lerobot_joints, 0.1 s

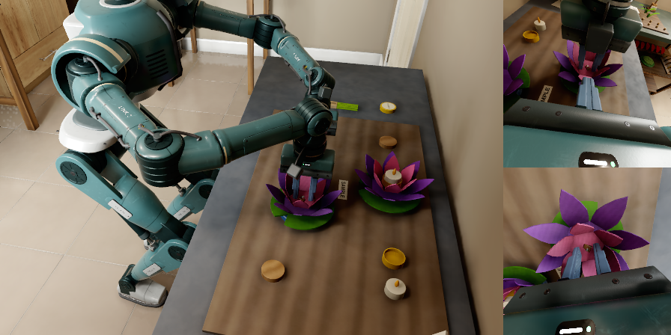R joints 85 42 -84 81 -94 93 127, 536 -253 801, -1 0 -100, -100 -2 1, 24. L joints 79 8 -86 66 -58 41 -53, 535 -170 841, 2 -86 -50, -100 -2 -1, 0. Torso joints 244. Base. Camera 581 -957 1472, -17 74 -65, 97 22 -1
{"right_j1.pos": 84.6, "right_j2.pos": 42.3, "right_j3.pos": -83.5, "right_j4.pos": 81.1, "right_j5.pos": -94.1, "right_j6.pos": 92.9, "right_j7.pos": 127.4, "right_grip.pos": 22, "left_j1.pos": 78.9, "left_j2.pos": 8.1, "left_j3.pos": -85.9, "left_j4.pos": 65.9, "left_j5.pos": -57.7, "left_j6.pos": 40.5, "left_j7.pos": -52.8, "left_grip.pos": 0, "t1.pos": 244.4, "forward.pos": 0.0, "left.pos": 0.0, "turn_left.pos": 0.0}

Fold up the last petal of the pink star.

{"right_j1.pos": 84.6, "right_j2.pos": 42.3, "right_j3.pos": -83.5, "right_j4.pos": 81.1, "right_j5.pos": -94.1, "right_j6.pos": 92.9, "right_j7.pos": 127.4, "right_grip.pos": 22, "left_j1.pos": 75.9, "left_j2.pos": 8.1, "left_j3.pos": -85.8, "left_j4.pos": 64.8, "left_j5.pos": -58.1, "left_j6.pos": 39.9, "left_j7.pos": -55.7, "left_grip.pos": 0, "t1.pos": 244.4, "forward.pos": 0.0, "left.pos": -0.1, "turn_left.pos": 0.0}
